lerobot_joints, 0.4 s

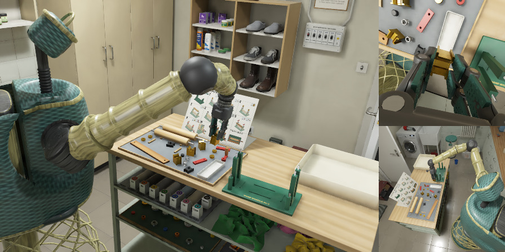R joints 133 31 42 99 -46 -67 14, 741 -145 219, -10 10 -99, 45 -88 -14, 29. Torso joints 627. Base. Camera -106 -1324 908, 46 78 -41, 87 -49 4
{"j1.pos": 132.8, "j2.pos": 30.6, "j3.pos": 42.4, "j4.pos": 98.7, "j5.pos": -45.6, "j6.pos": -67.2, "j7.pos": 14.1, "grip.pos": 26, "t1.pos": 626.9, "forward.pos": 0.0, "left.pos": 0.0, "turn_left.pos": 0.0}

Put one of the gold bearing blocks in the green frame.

{"j1.pos": 132.5, "j2.pos": 36.3, "j3.pos": 41.9, "j4.pos": 91.9, "j5.pos": -45.5, "j6.pos": -75.4, "j7.pos": 3.3, "grip.pos": 17, "t1.pos": 628.3, "forward.pos": 0.0, "left.pos": 0.0, "turn_left.pos": 0.0}
